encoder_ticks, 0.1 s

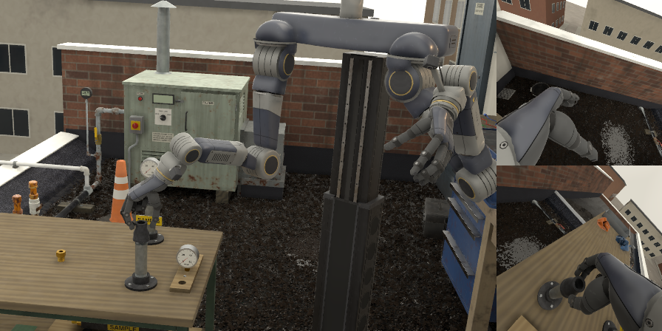R joints -4 12 13 91 -25 -73 37, 499 -324 180, 0 0 -100, 69 -72 0, 38, tips 15 20 124, 24 73 125, 6 73 125, -10 40 65, -21 39 59. L joints 86 47 -45 127 57 -96 78, 422 345 488, 50 -56 -66, -60 -78 20, 96, tips 15 12 123, 21 -106 124, 4 -106 125, -13 -107 122, -28 -104 102. Torso joints 830. Base. Camera 1568 770 803, -78 -55 -28, -59 81 5
2008,2188,2197,3078,1768,1221,2472,38,15,20,124,24,73,125,6,73,125,-10,40,65,-21,39,59,3032,2585,1532,3494,2700,957,2937,96,15,12,123,21,-106,124,4,-106,125,-13,-107,122,-28,-104,102,830,0,0,2048

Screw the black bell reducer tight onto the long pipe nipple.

2163,2158,2125,3108,2002,1302,2099,38,15,20,124,24,73,126,6,74,125,-10,40,66,-21,39,59,3030,2586,1532,3494,2700,957,2939,96,15,12,123,21,-106,124,4,-106,125,-13,-107,122,-28,-104,102,830,0,0,2048
